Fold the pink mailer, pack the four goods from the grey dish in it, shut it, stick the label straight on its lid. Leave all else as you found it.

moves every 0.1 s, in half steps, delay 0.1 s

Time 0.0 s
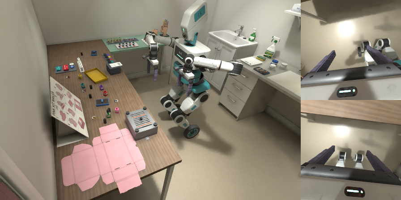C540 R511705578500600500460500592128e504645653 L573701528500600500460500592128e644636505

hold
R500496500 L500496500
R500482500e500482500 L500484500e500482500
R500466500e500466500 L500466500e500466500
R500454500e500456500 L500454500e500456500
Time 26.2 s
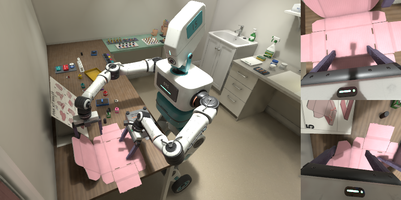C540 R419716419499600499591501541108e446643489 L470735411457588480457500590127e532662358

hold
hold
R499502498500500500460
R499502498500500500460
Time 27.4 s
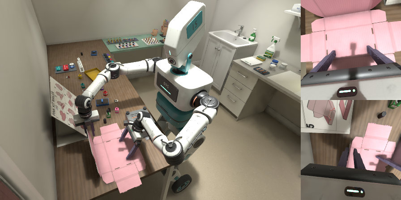C540 R420715419499600500591501541020e446642490 L470735411457588480457500590127e532662359

hold
hold
hold
hold
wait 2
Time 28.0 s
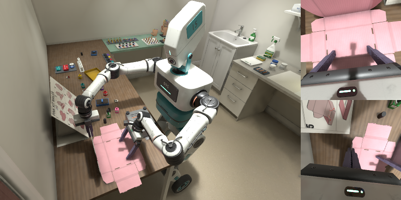C540 R420715420499600500591501541002e446642490 L470735411457588480457500590127e532662359

R503490501499500503500
R510476504498500505500
R521464509497500508500
R529460512497498508500
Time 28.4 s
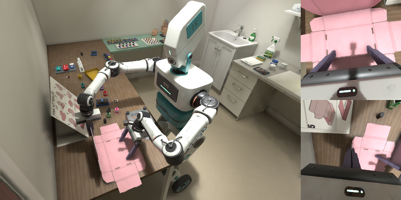C540 R421712420496600498591505541002e445640492 L470735411457588480457500590127e532662358

R539462517497498508500
R549468521498500505500
R555478524499500503500
R557486525499498503500
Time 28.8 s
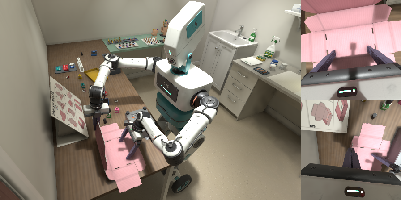C540 R431703425485599493590516540002e442633504 L470735411457588480457500590127e532662358

R557496525499498503500
R557506525499500503500
R552516522499500503500
R549522519500498500500
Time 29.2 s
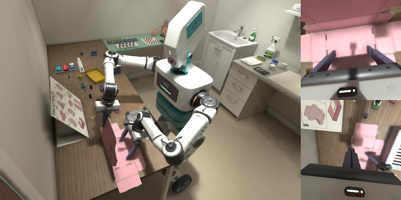C540 R440702429478597490589524540002e442631509 L469735411457588480457500590127e532662358

R542530518502498499500
R536534514502498499500
R530536512502500499500
R521532509501500497500
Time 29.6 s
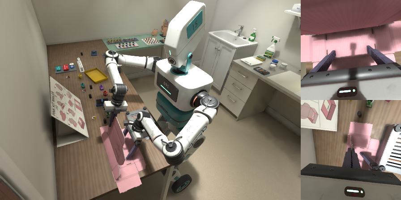C540 R448706433474596488587528540002e441632511 L469735411457588480457500590127e532662358

R500512500502500495500
R481496490506500489511
R465484484507500484500
R455480479508498482536
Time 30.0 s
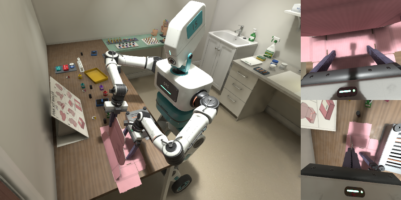C540 R447705432477597490588525540002e441632511 L469735411457588480457500590127e532662358

R451484485507490480500
R450490494504484477540
R453494506498476479531
R457498517493470481500
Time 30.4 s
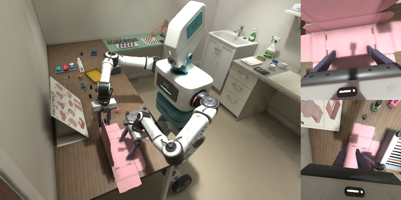C540 R437702430493599492587510548049e441633510 L469735411457588480457500590127e532662359

R458502525490468485500
R457502528487468488500 L500518496
R462504530486468491500 L500516496
R469506530484466493490 L502510495502498499484
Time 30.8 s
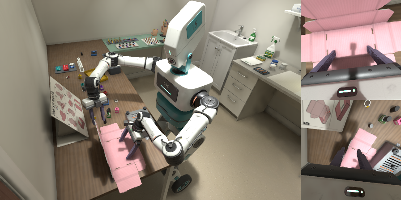C540 R429702436507598484574506567049e440638519 L469735411457588480457500590127e532662358

R484512526484466498500e502512542 L511494496506494498500
R504514520484466502479 L522480496509486494469
R519516516483468505500 L529478497513476495500
R525518514483468507488 L533490497515470494460
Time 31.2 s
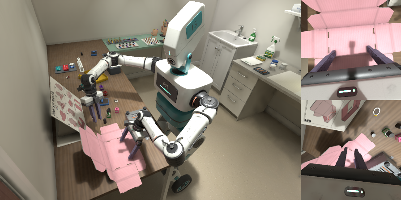C540 R427704441513596474554515583028e441641529 L473732410461590481450497587128e533661357

R528522510484468509500 L535498497517466493460
R528522506484468509493 L535500495517466493460
R532522498483468507500 L535500495517466493460
R533524487486468508500 L535498495516466491460
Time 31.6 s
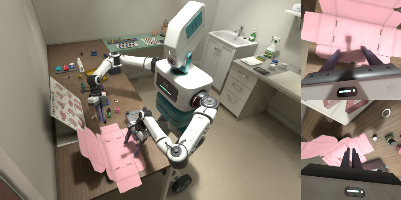C540 R433708443515593466531529591009e442645538 L480731410470594484430489571088e536663355

R539528467487468510500 L533498496514466492500
R544530448488468509500 L531502496514466492460
R546532437489468511500 L529502497514466492469
R547532430488468513490 L527502498514466492479
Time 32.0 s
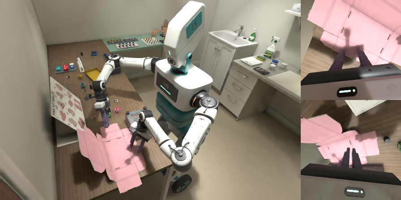C540 R442715435518590461506539592009e442650537 L487731409479597488413487548039e541665353

R550534424486468514500 L527502498512466491500
R550534424487468511500e495518439 L525504499512466491491
R548536427487468511500 L523504499511464489500
R545536430487470511500 L522506500509464490491
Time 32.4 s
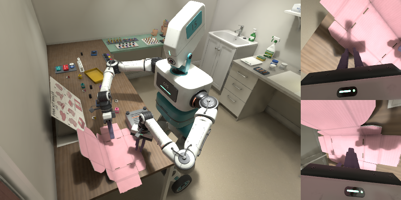C540 R454723416520588456476548585000e441656521 L494732408489599494402491519018e545667351

R536546449491478510500 L520506501509466490500
R522550468494488507500 L517506500509466490491
R510546487 L517506500507468491500
R504540499 L515504500505472491500
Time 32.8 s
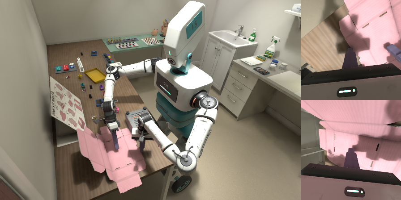C540 R460732409521587455464550579000e442661514 L497733408497600498400497495000e546669351

R501536504500500500500 L509502501504484494500
R501530504
R503530497
R505528485 L497502499500500500500
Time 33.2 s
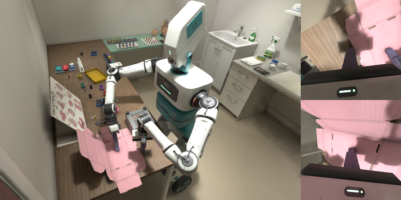C540 R460736409520586453464551578000e443664514 L499733409500600500401500485000e547670351

R505528474
R505528470
R505528470
R507528474
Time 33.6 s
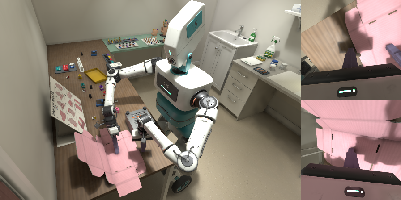C540 R460736403520586454464551578000e443664509 L499733409500600500401500485000e547670351

R506528487
R503528503
hold
hold
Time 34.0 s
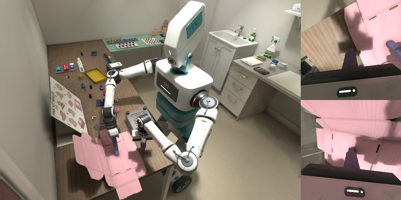C540 R461736401520586453464551578000e444665506 L499733409500600500401500485000e547670351

hold
hold
L499502496
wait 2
L497502499
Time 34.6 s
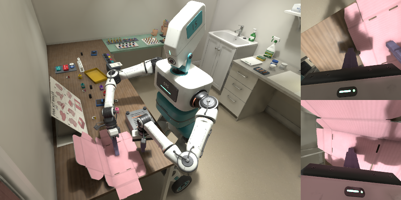C540 R461736401520586453464551578000e444665506 L499733408500600500401500485000e547670351

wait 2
L497510497
L493518494
L493520494
L493518494
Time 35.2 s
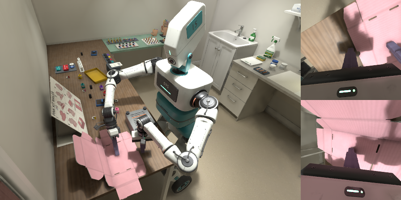C540 R461736401520586453464551578000e444665506 L498735408500600500401500485000e548671351

L491512493
L486504493
L481504490
L481502490
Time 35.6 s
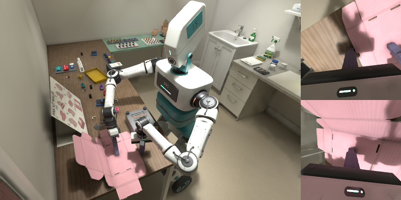C540 R461736401520586453464551578000e444665506 L497737407500600500401500485000e548671351

L482492492
L481480490
L480468493
L477464492
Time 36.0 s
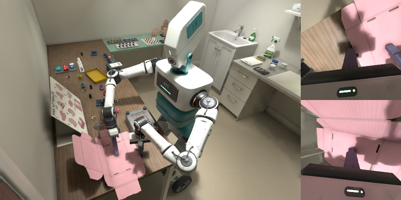C540 R460736401520586453464551578000e444665507 L496735406502600500401502485000e546670352

L470460490505500507500
L463460487511498511500
L459468484518490512500
L456478481522482513500
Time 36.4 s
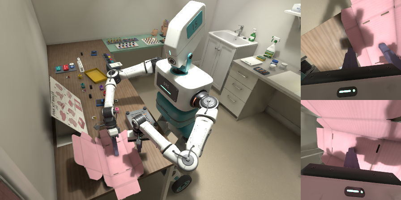C540 R460736401519586452464551578000e444665507 L493728405500600504401501484000e547667350

L458490480524476512500
L460502479525474509500
L463510478525476509500
L464512480527478509500
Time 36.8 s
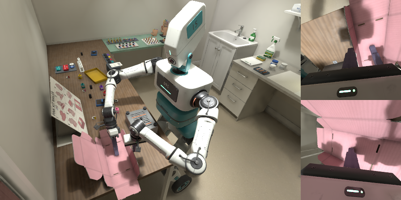C540 R460736401519586452464551578000e444665507 L486724402492597522405499469000e554667347

L461518479527486509500
L456522477523494510500
L456528477516496509500
L467530481509498505500
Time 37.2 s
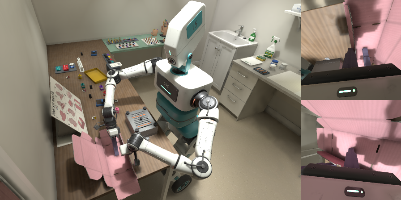C540 R460736401519586452464551578000e444665507 L478726398483590540409500459000e560671346

L493512494
L517492504
L535486512
L546490518
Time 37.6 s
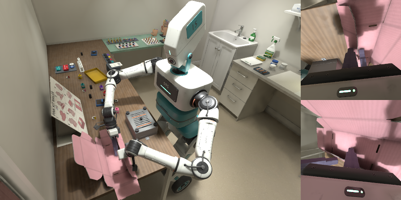C540 R460736401520586452464551578000e444665507 L476727397480588543409500459000e561673347

L546498518
L536504516
L521506509
L508504503
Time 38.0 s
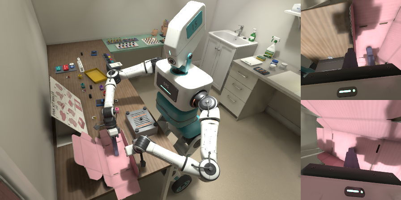C540 R460736401520586452464551578000e444665507 L485726401480588542409499458000e569672345

hold
hold
L520504486
L544508470
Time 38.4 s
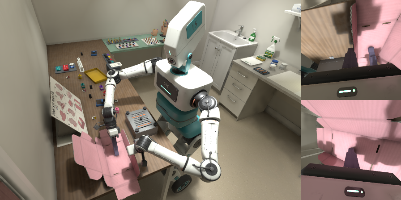C540 R460736401520586452464551578000e444665507 L486726402480588543409500458000e569672345

L549512450
L540516437
L529520428502502499500
L524522426
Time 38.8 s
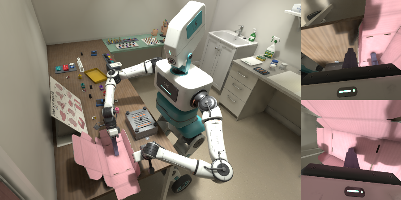C540 R460736401520586452464551578000e444665507 L496728392480588543409499458000e582669343

L520520425499502498500
L510518427
L482512443
L453504463
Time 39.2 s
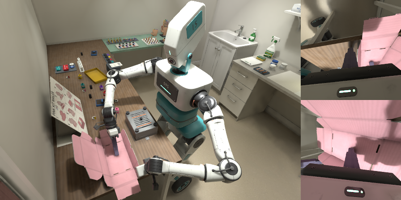C540 R460736401520586452464551578000e444665507 L500732376481588543409500460000e588667342

L434496481
L426492493
L427490516
L435490537
